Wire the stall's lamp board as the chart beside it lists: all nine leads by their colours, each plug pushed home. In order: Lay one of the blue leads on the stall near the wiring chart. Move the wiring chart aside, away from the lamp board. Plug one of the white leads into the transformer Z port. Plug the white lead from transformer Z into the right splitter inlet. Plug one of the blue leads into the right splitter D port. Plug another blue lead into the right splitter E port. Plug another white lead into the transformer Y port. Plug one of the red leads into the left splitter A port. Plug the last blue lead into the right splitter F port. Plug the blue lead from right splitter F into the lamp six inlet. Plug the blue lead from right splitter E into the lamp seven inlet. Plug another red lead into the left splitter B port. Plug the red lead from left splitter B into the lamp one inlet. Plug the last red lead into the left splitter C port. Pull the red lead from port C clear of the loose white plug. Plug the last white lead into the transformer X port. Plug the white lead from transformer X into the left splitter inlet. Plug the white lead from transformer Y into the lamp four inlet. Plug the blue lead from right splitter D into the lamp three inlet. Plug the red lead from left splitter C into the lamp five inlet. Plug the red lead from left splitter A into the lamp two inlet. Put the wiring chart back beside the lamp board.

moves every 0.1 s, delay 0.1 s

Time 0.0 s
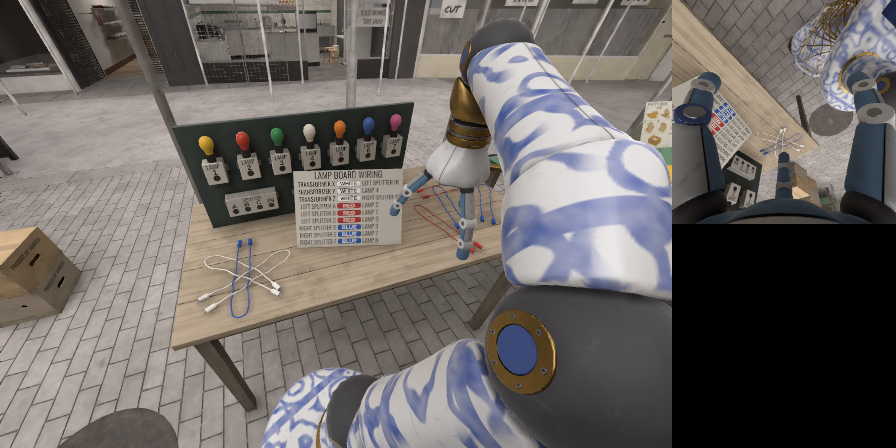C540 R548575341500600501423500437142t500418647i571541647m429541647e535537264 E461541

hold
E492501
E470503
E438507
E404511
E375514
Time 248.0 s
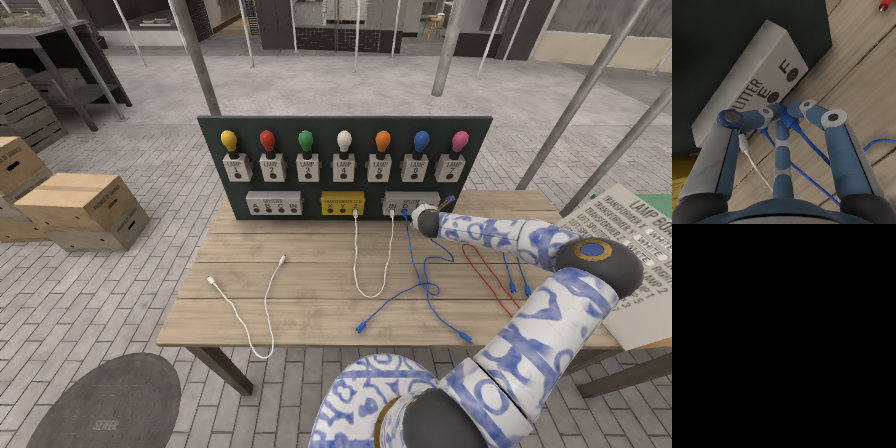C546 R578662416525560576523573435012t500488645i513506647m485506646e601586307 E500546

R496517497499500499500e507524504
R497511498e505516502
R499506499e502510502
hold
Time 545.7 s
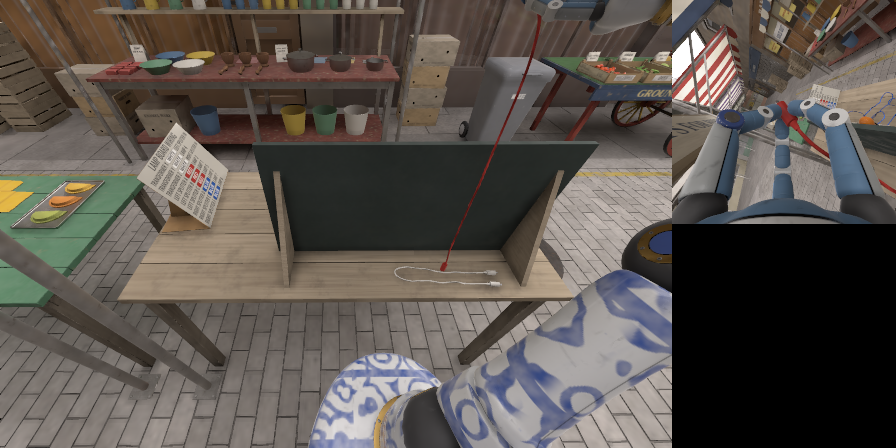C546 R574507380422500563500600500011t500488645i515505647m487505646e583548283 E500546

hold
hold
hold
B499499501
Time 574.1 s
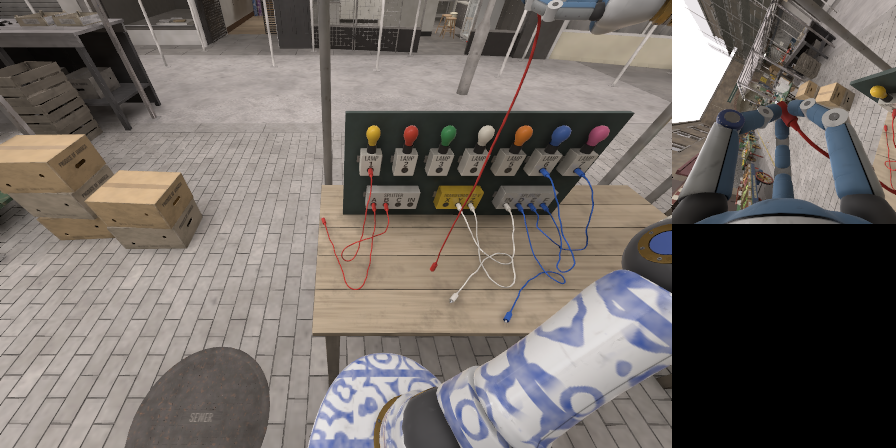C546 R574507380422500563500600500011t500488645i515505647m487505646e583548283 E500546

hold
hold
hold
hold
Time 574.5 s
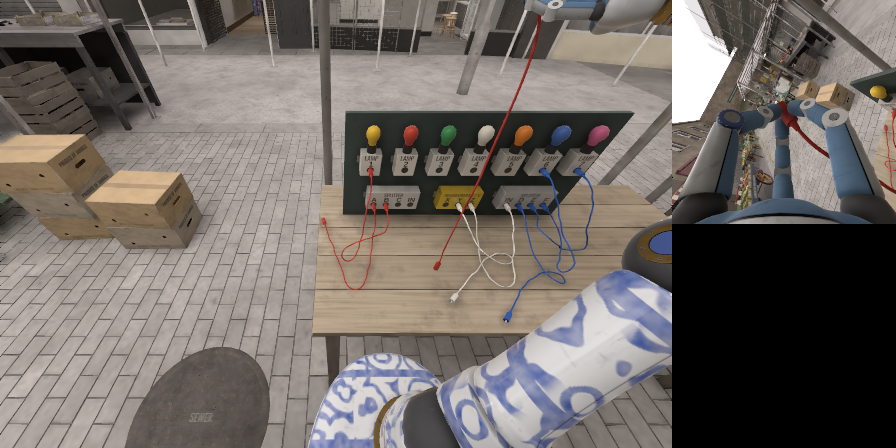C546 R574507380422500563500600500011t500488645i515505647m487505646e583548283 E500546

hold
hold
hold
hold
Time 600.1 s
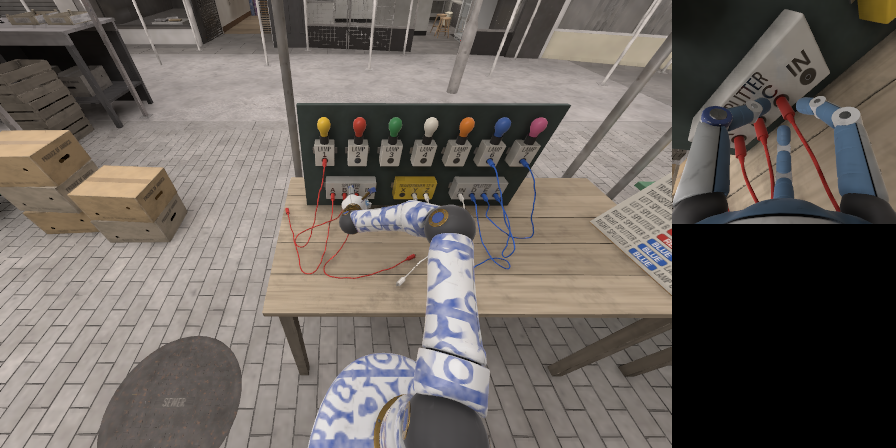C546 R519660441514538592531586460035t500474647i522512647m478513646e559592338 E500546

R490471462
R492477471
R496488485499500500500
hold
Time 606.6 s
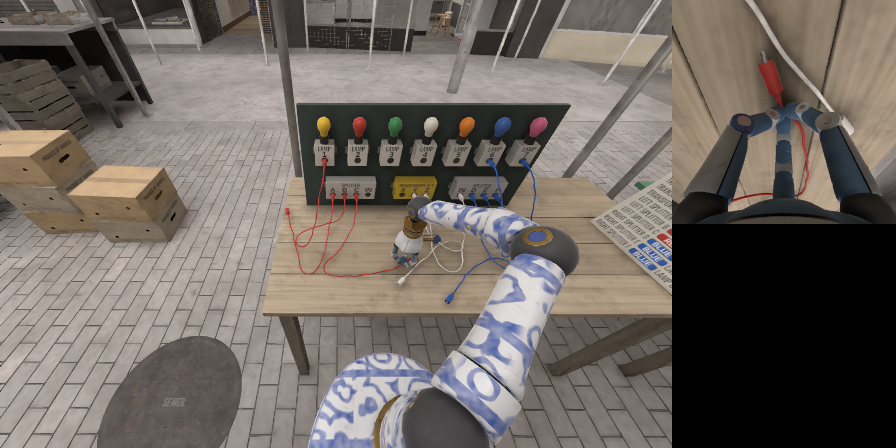C546 R561687387500600500452500412000t500495647i509504647m494503648e592590320 E500546

hold
R485500490500502500500
R469500481500504500500
R461500476500505500500e492488501
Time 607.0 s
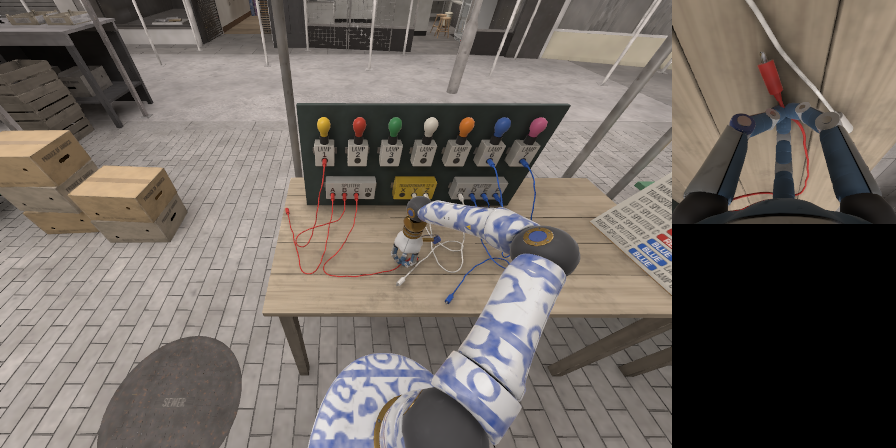C546 R555687383500600500450500414000t500495647i509504647m494503648e590588320 E500546

R461501475500505500500e491490503
R462501475499505500500
R461500475499505500500
R461500473499505501500
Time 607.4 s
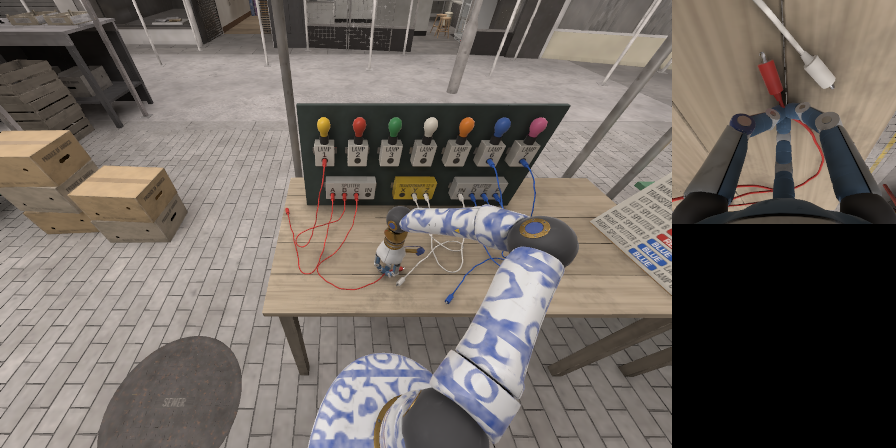C546 R539688373501600500444501417000t500495647i509504647m494503647e585583322 E500546

R461500469499505501500
R461500468500504500500e483490506
R460500468500504500500
R460500468499504501500
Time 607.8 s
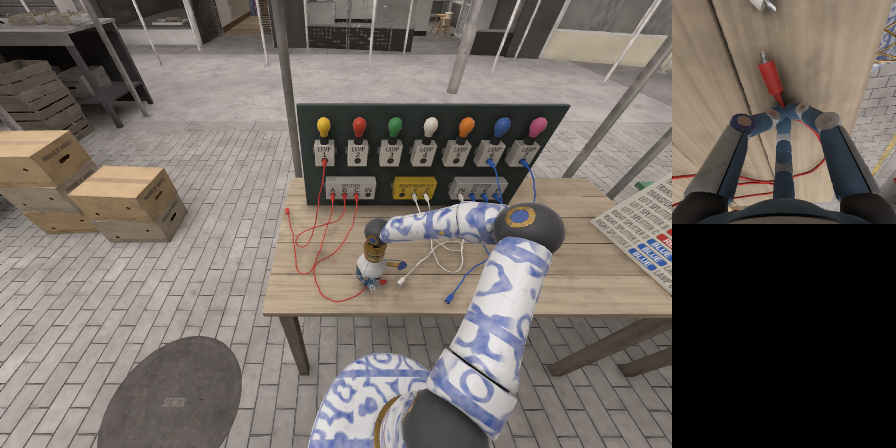C546 R522688360501600501438501421000t500495647i509504647m494503647e578578324 E500546

R463500469499503501500t500516490
R476499480499502500500t500506494i487494491m511494491
Rt500488499i505504498m493504498
R499500500t500476500i517511499m480512499
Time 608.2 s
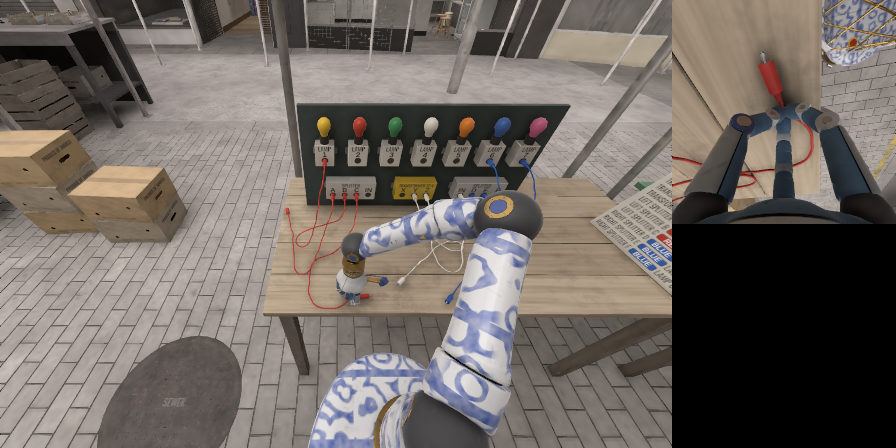C546 R512688352501600500436501424000t500493646i509503647m494503647e571575327 E500546

Rt500476501i519513500m478514500
Rt500483500
Rt500494500i507504501m493505501
hold
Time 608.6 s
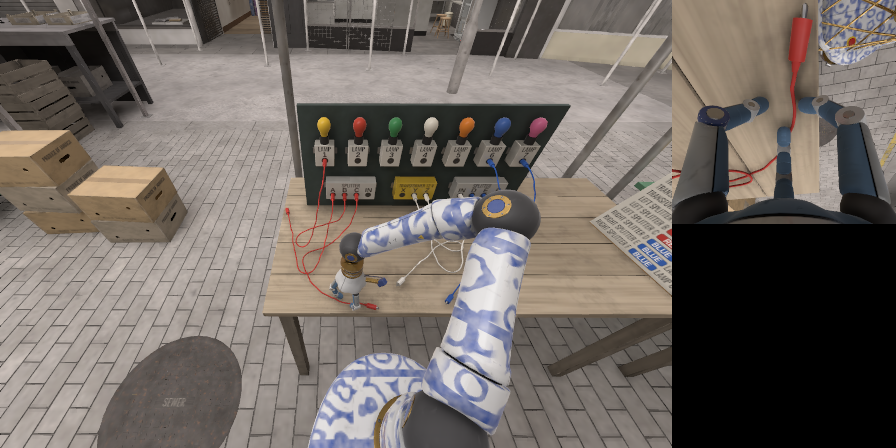C546 R512688352500600500436500423046t500469646i527515646m473515646e571575327 E500546

hold
hold
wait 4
R500497500
R500485500
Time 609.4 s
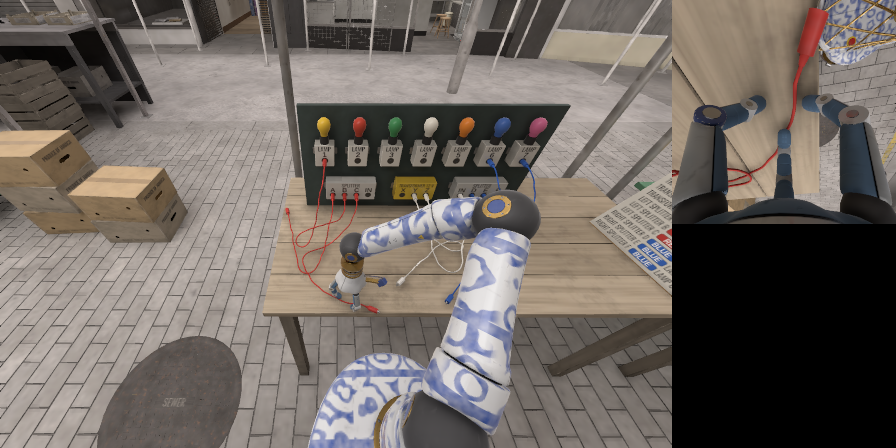C546 R512688352500600500436500423048t500468647i528516647m473516647e571575327 E500546

R500471500t500503500i497498500m503498500
R501458500t500505500i495497500m505497500e508479481
R500454500t500505500e509479479
R500468500t500503499i496498498m504497498
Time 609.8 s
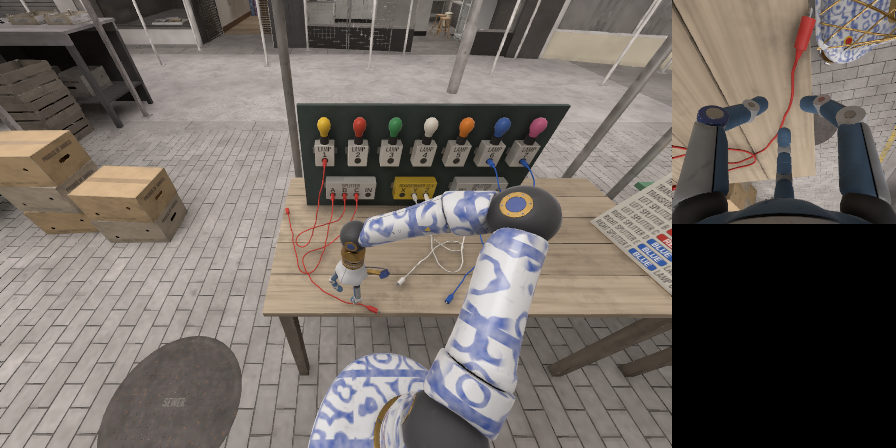C546 R512670352500600501436500424038t500473647i524513647m477514647e573567320 E500546

R500488500t500508497i490494496m510494496
Rt500501500i499500500m500499500
R500500500m498501501
R500499500
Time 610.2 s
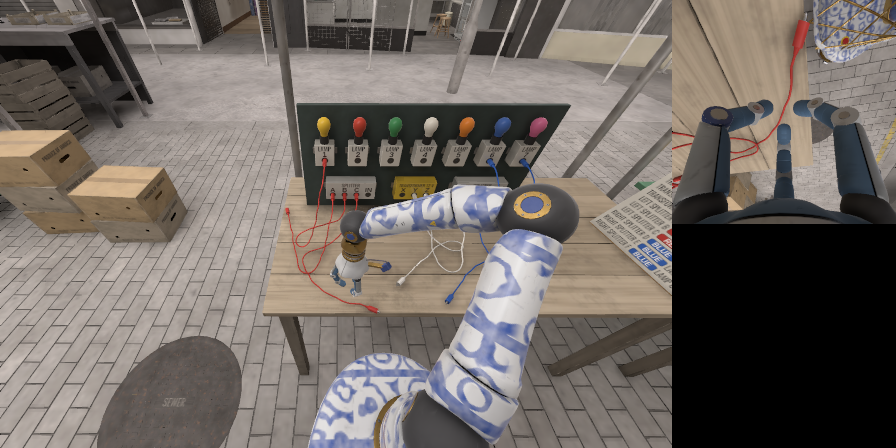C546 R512669352500600500436500424031t500476646i520512646m480511646e574566318 E500546

R501490507502500499500
R502467521506499497500e497486489
R503433535512498494500e492474479
R501398540516497491500e485462468
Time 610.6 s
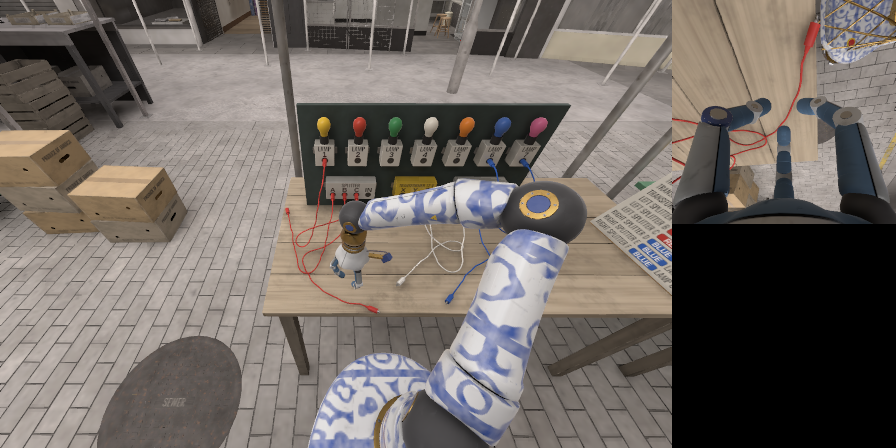C546 R513655360504600509437509423035t500475646i522513646m478513646e572560313 E500546

R496370531518496488500e477456459
R488354512518495487500e469456454
R480355488516494487500e464460451
R475371468513493488500e463467454
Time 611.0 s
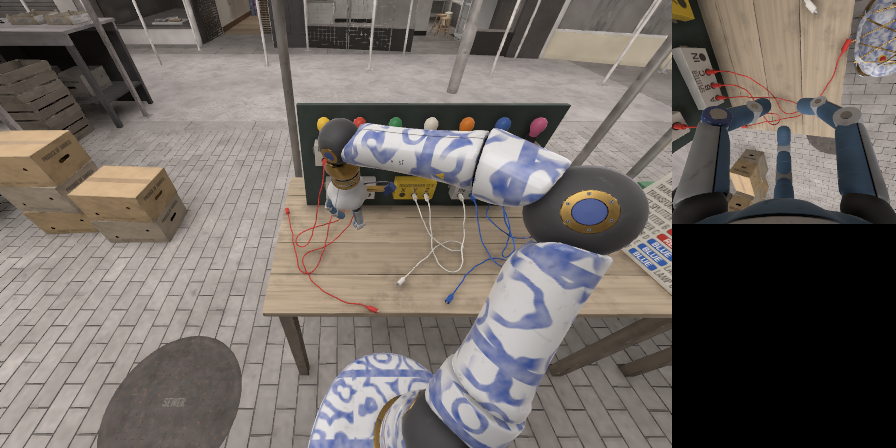C546 R509598367518593533446538425035t500475646i522513646m478513646e561542295 E500546

R474400459509493490500e466476461
R479433463505494492500
R488466478
R496488492501499498500
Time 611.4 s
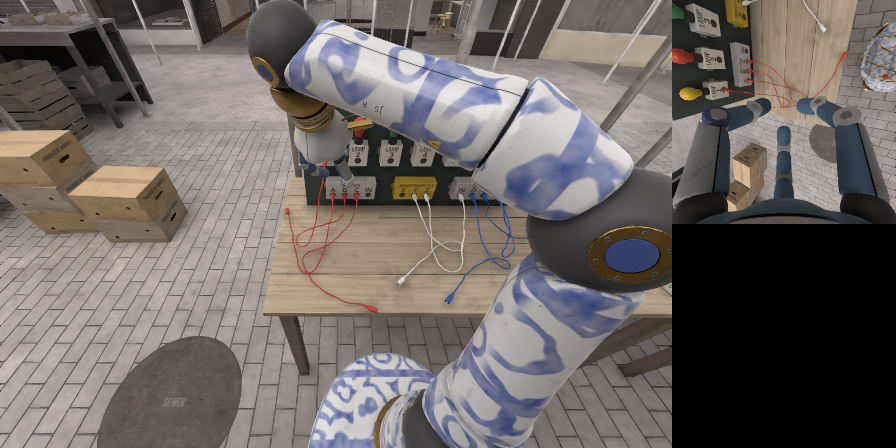C546 R501568353524587543456549425035t500475646i522513646m478513646e551536284 E500546

R500498499
hold
hold
hold
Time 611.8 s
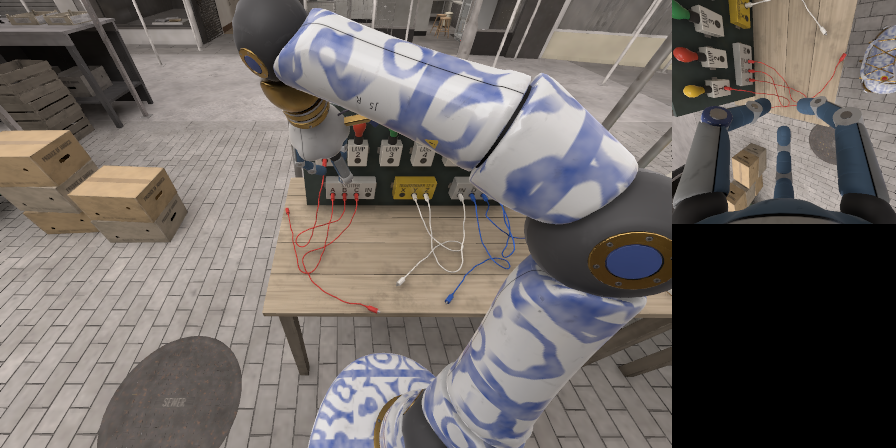C546 R500567353525587544457550425035t500475646i522513646m478513646e551535283 E500546

B500502500
B500506500
B500511500
B500515500
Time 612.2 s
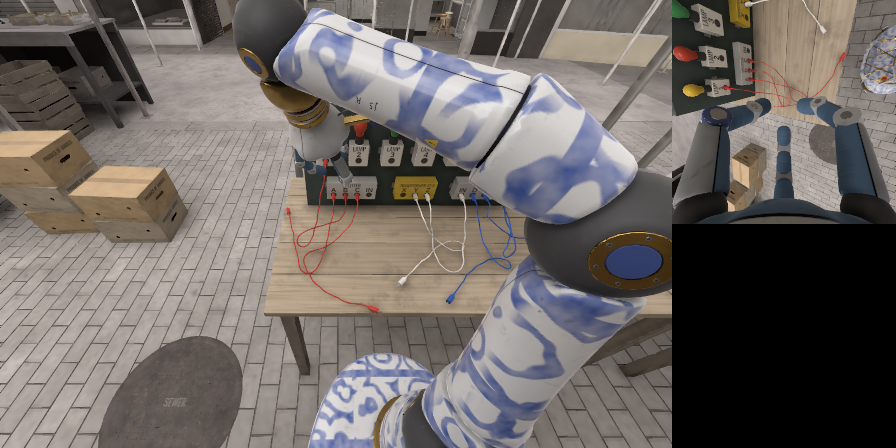C546 R500567353525587544457550425035t500475646i522513646m478513646e551535283 E500546

B500518500
B500521500
B500525500
B500529500
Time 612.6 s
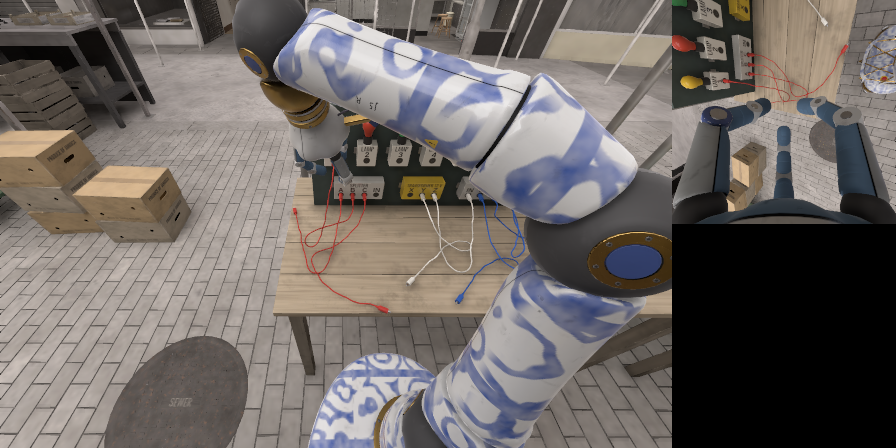C546 R500567353525587544457550425035t500475646i522513646m478513646e551535283 E500546

B500533499
B500536499
B500538500
B500541500
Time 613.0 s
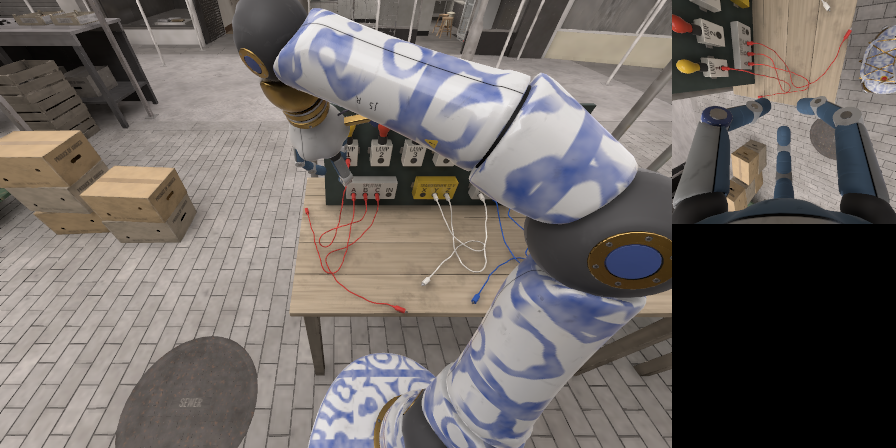C546 R500567353525587544457550425035t500475646i522513646m478513646e553535283 E500546

B500544500
B500547500
B500549500
B500550499
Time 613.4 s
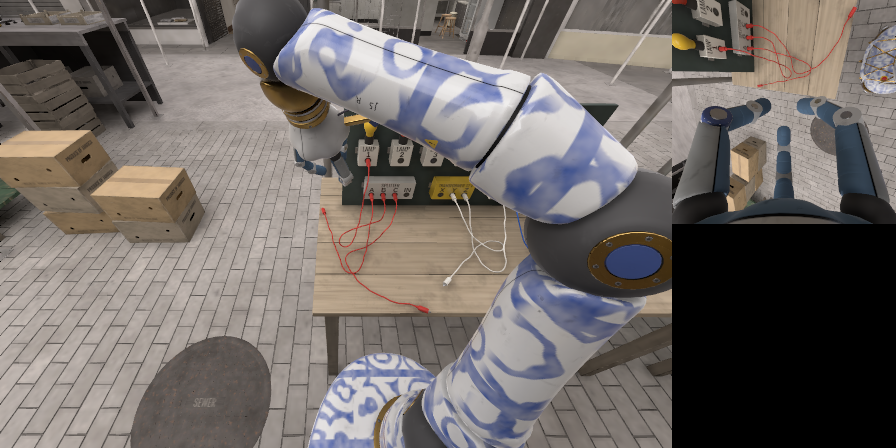C546 R500567353525587544457550425035t500475646i522513646m478513646e551535283 E500546

B501552499
B501554500
B500555500
B500555500
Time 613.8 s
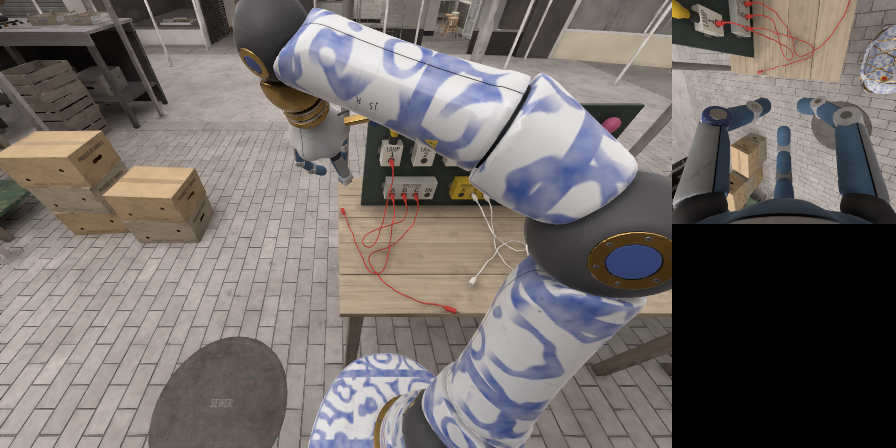C546 R500567353525587544457550425035t500475646i522513646m478513646e551535283 E500546

B500556499
B500557499
B500557500
B500557500
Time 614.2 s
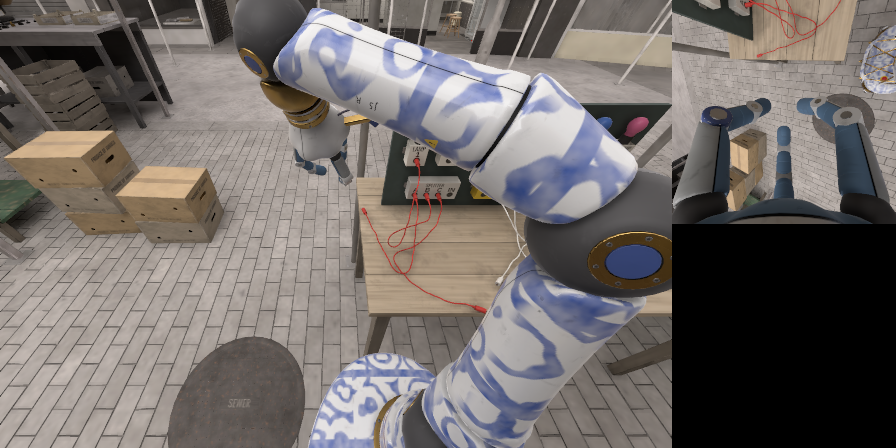C546 R500567353525587544457550425035t500475646i522513646m478513646e551535283 E500546

B500556500
B500555499
B500554499
B500553500
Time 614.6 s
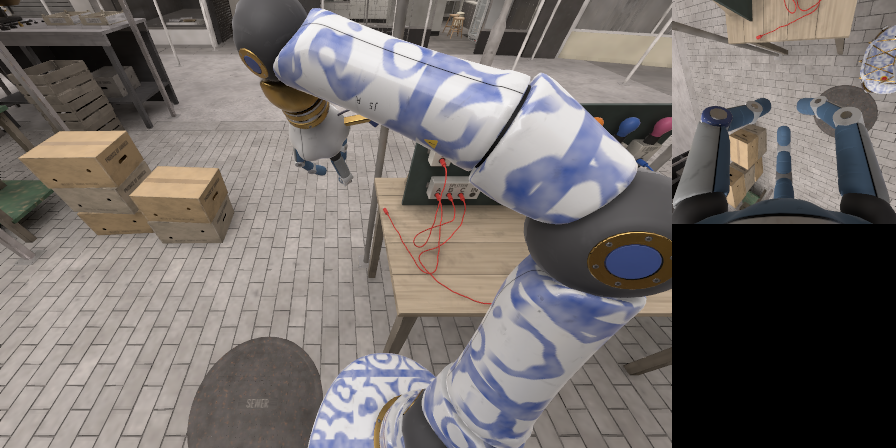C546 R500567353525587544457550425035t500475646i522513646m478513646e554535283 E500546

B500551500
B500549500
B500547500
B501545500
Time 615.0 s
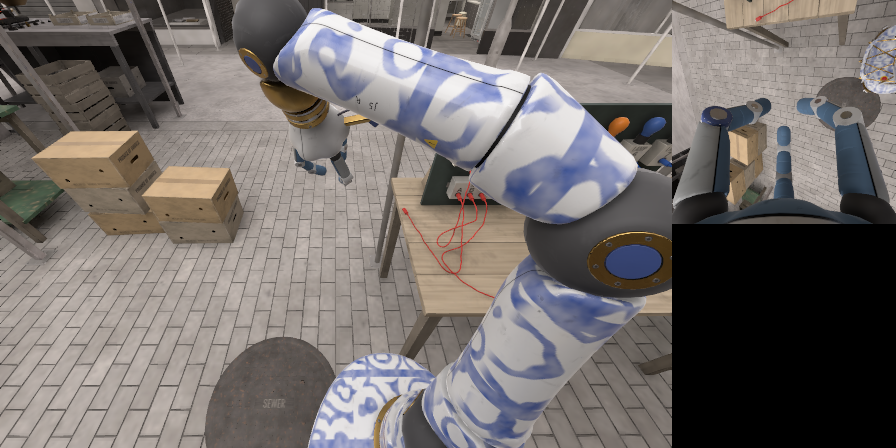C546 R500567353525587544457550425035t500475646i522513646m478513646e551535283 E500546

B501543499
B500540499
B500537500
B500534500
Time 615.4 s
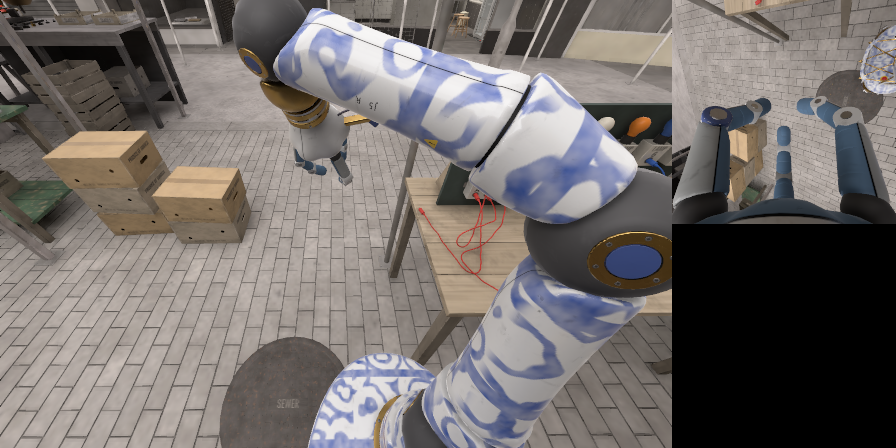C546 R500567353525587544457550425035t500475646i522513646m478513646e553535283 E500546

B500531500
B500527500
B500523500
B500520500
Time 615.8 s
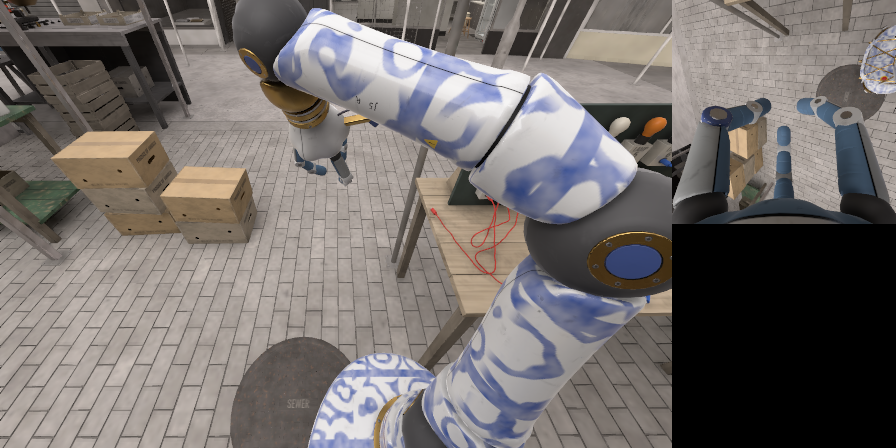C546 R500567353525587544457550425035t500475646i522513646m478513646e552535283 E500546

B500516500
B500512500
B500508500
hold
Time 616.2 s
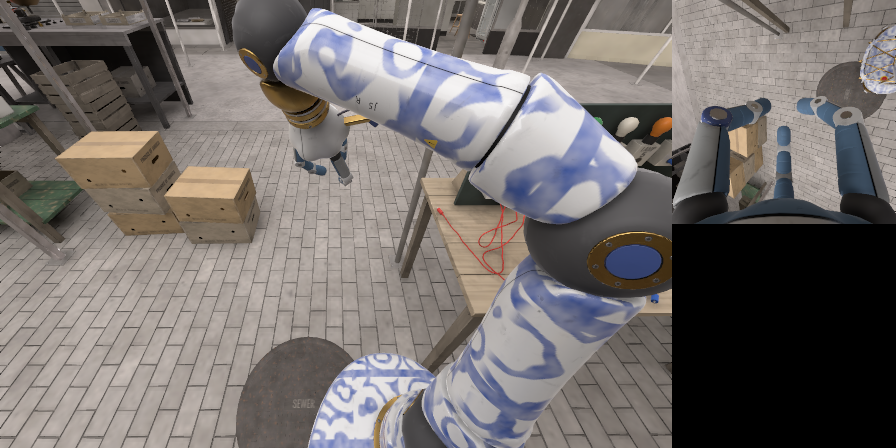C546 R500567353525587544457550425035t500475646i522513646m478513646e551535283 E500546

hold
B502500500
B504501500
B506501500
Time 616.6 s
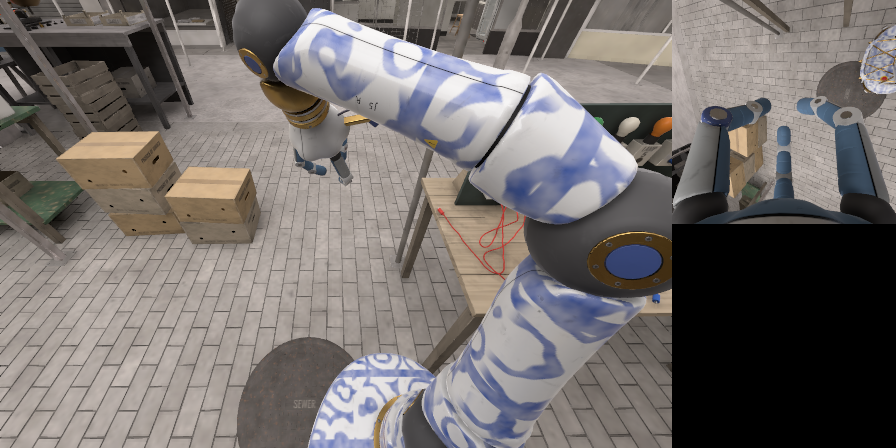C546 R500567353525587544457550425035t500475646i522513646m478513646e551535283 E500546

B508500500
B510500500
B512501500
B514501500
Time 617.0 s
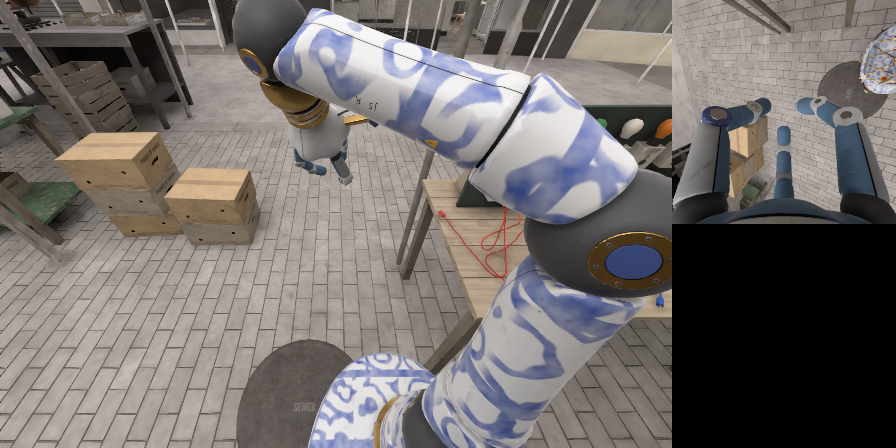C546 R500567353525587544457550425035t500475646i522513646m478513646e551535283 E500546

B516501500
B518501500
B520501500
B522502500
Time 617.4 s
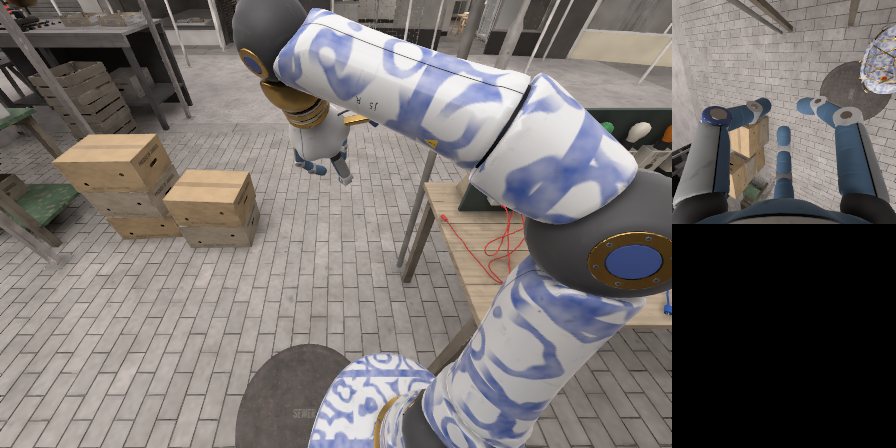C546 R500567353525587544457550425035t500475646i522513646m478513646e551535283 E500546

B524502500
B526502500
B528502500
B529502500
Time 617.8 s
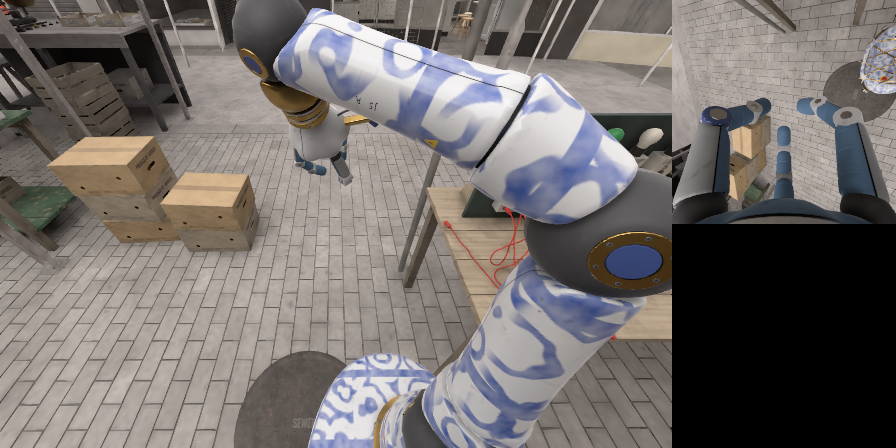C546 R500567353525587544457550425035t500475646i522513646m478513646e551535281 E500546

B531502500
B533502500
B534502500
B536502500
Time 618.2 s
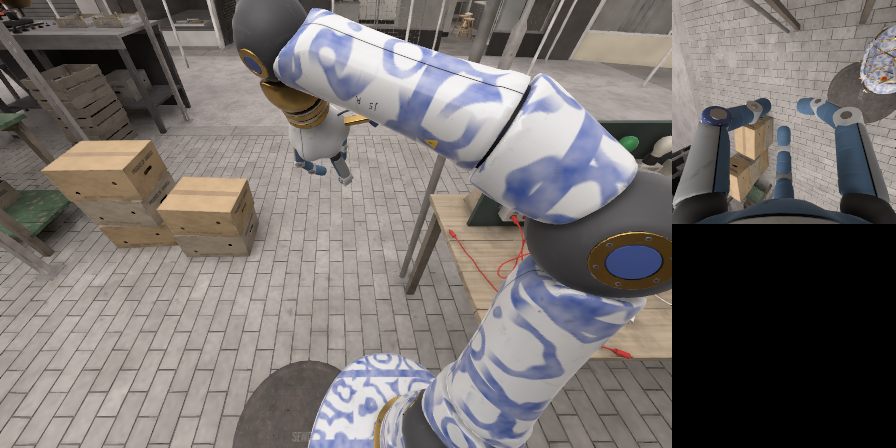C546 R500567353525587544457550425035t500475646i522513646m478513646e551535281 E500546

B537503500
B539503500
B540503500
B542502500
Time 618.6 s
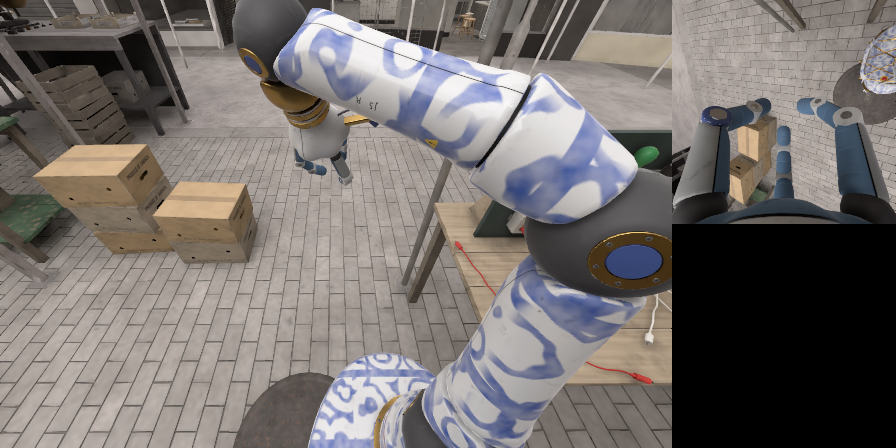C546 R500567353525587544457550425035t500475646i522513646m478513646e551535281 E500546

B543503500
B544503500
B545503500
B546503500
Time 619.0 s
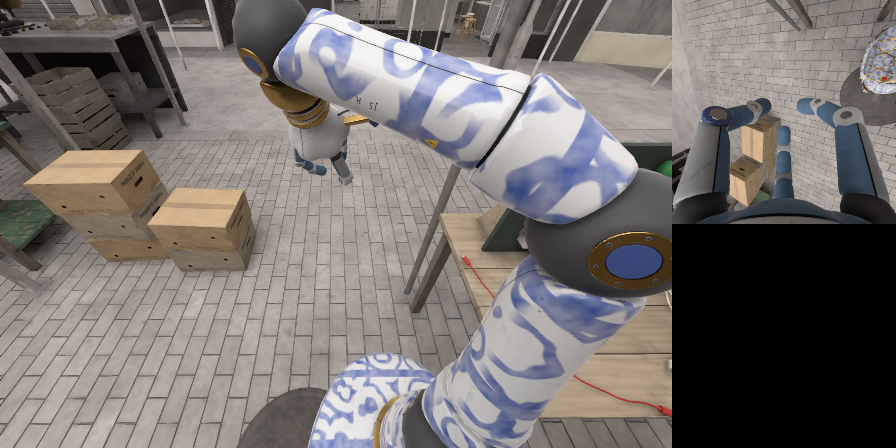C546 R500567353525587544457550425035t500475646i522513646m478513646e551535281 E500546

B548503500
B549503500
B549503500
B550504500
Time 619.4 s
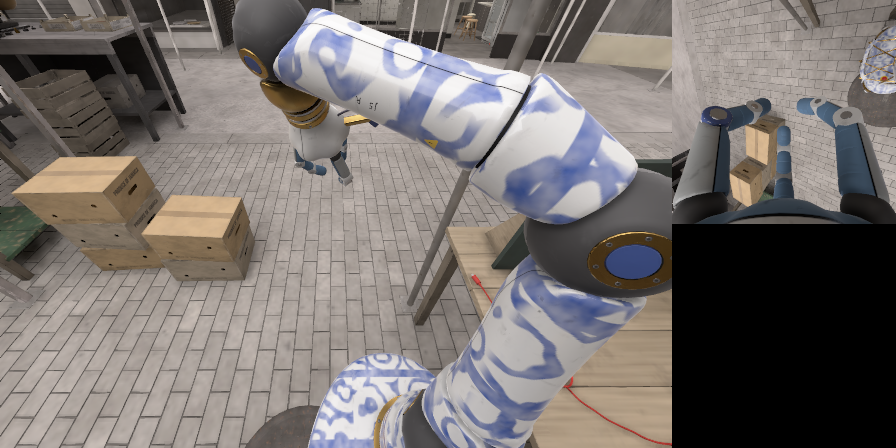C546 R500567353525587544457550425035t500475646i522513646m478513646e551535280 E500546

B551504500
B551504500
B552503500
B553503500
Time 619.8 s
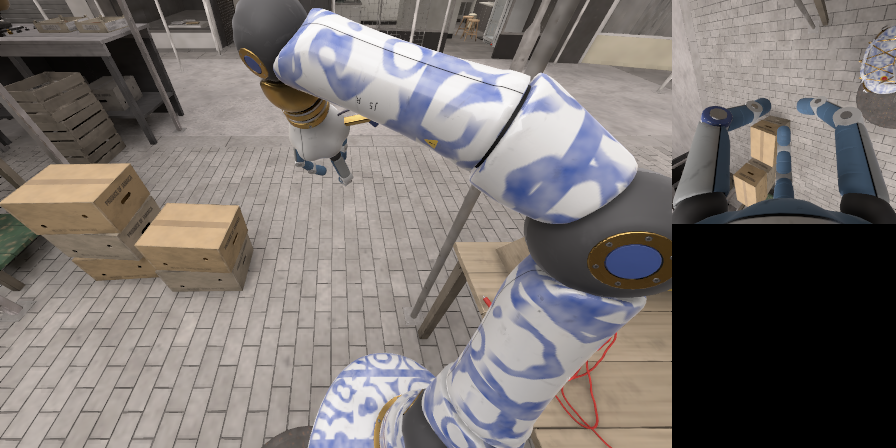C546 R500567353525587544457550425035t500475646i522513646m478513646e551535283 E500546

B553503500
B553504500
B553504500
B554504500
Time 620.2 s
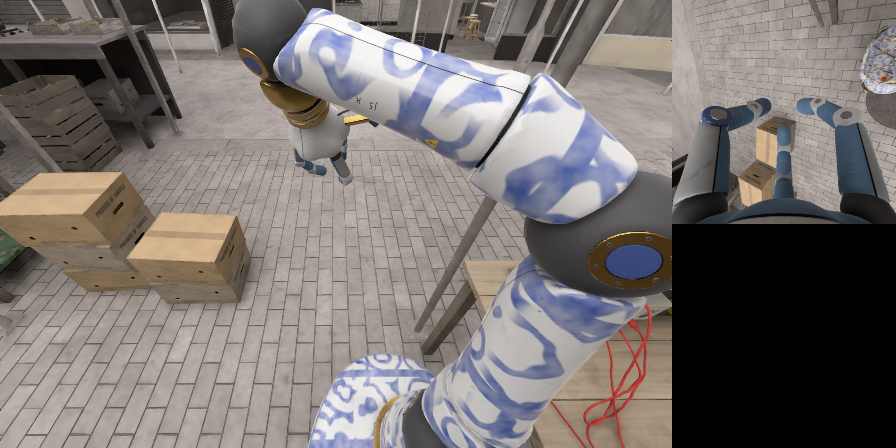C546 R500567353525587544457550425035t500475646i522513646m478513646e551535283 E500546

B554503500
B554503500
B554504500
B554504500
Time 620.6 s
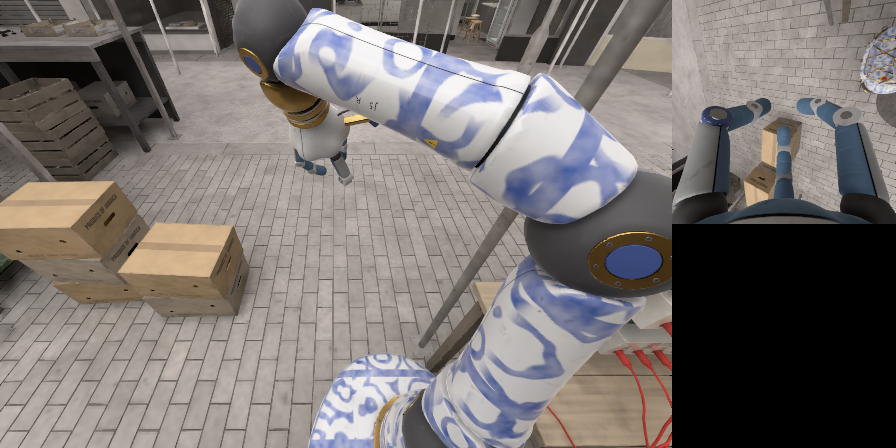C546 R500567353525587544457550425035t500475646i522513646m478513646e551535283 E500546

B554504500
B553504500
B553504500
B552503500
